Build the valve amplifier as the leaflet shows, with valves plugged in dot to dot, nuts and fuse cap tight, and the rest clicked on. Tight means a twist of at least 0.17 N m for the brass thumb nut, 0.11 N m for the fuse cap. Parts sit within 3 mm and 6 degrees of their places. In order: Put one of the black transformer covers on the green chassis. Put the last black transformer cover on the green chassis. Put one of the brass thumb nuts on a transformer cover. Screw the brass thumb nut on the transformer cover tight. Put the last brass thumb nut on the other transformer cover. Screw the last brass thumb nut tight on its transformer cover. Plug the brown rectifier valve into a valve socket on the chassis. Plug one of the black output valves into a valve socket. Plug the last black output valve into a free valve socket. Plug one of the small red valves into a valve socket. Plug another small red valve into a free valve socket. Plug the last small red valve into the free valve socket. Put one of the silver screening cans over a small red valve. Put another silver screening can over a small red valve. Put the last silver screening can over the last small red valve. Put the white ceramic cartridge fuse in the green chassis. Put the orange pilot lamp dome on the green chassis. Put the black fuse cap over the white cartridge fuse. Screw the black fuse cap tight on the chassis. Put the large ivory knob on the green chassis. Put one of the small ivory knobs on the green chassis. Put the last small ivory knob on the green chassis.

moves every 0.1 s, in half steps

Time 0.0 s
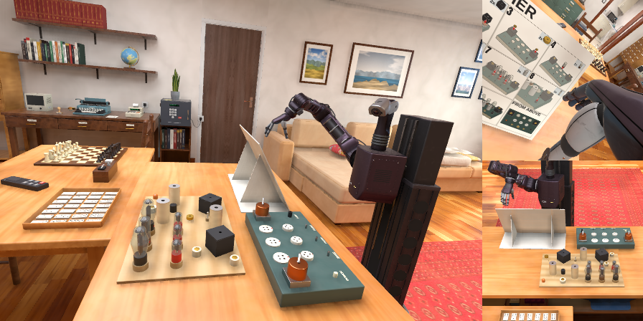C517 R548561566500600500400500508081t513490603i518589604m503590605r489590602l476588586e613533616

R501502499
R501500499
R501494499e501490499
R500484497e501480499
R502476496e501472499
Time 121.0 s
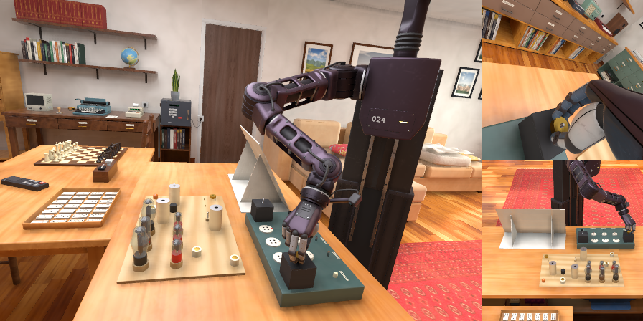C517 R542590370500600500438500421015t508524604i520549605m507554606r491534552l483533547e518513432

R503502506501532501500t512531485r500500498e509508489
R503500506501514501500t514531485m494479489r500501498l500500498
Rt516531485i498487494r500501498l500501498
hold
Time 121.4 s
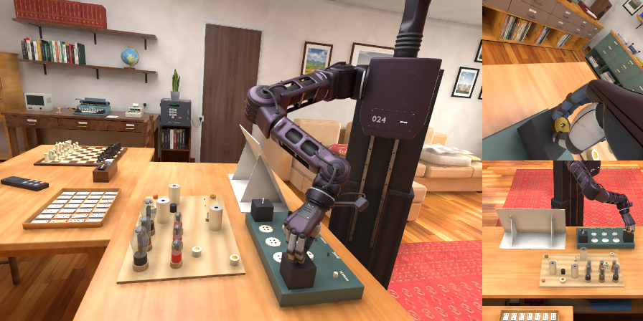C517 R542590370500600499425500434014t506525603i519548605m508554606r492534549l482533544e520515430

Rt516531485r500501498
R503502506501498501500t508517495i498494497m498488495r500500499
R503502506501492501500t498500500i499500500m500499500r500500501l500499501
R503500506500490500500t498498500i499502500m500502500
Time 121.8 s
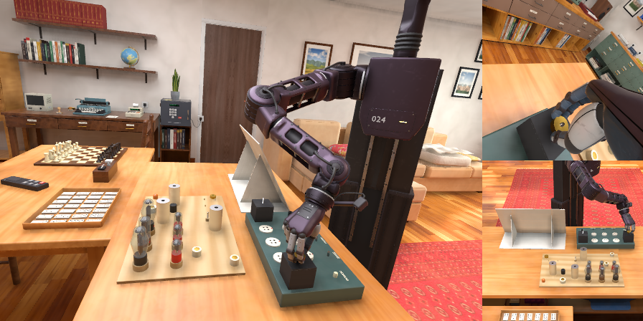C517 R542590370499600499426499432016t508524604i521549605m508556606r492535548l482534543e520515430

Rt499496500i500503500m500503500
R501502504t501492500i500509500m499507499r500500502l500500501
Rt503494500i500510500r500499504
R501502501501482501500t504497501i499510500m498502500l500500503
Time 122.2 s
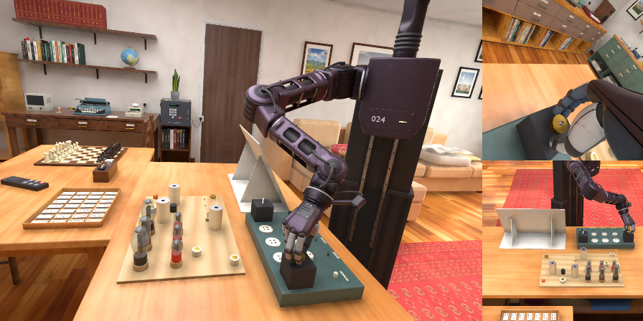C517 R542590371500600499428499431030t508517604i521558605m507562606r492534551l482533545e519515431

R503500500500450500500t504500501i498504500m498499500r500499504e476474530
R503500500500422500500t503507500i499496500m499494499r500500503l501500505
R503500503500406500500t502507500i499496500m499494500
R503500503500422500500t501506500i500496500m500495500r500500501e479464528
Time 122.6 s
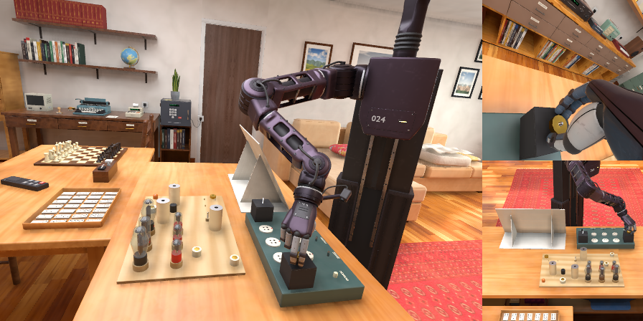C517 R542590370500600500466500406025t512521605i520559605m505558605r492534555l482533550e515510437

R501500501500456500500t500499500i500496500m500495500
Rt500499500i500496500m500495500
Ri500496500m500495500
Ri500496500m500495500
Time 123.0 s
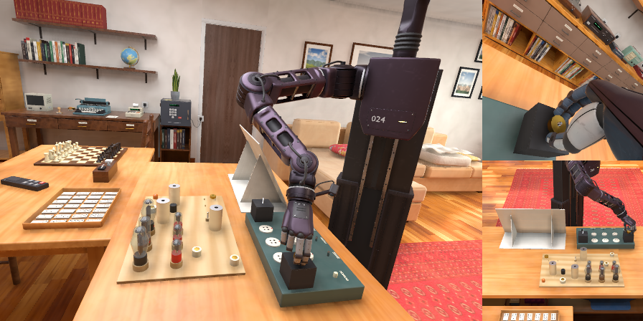C517 R541590370500600500484500401021t513520605i520555605m505553606r492534555l482533550e514506438

Ri500496500m500500499
R506502503500510500500i500495500
R506502503500528500500t500510498i499497499m500494498l500500499
R506502503500544500500t502521494i498492497m499488496r500500498l500500498
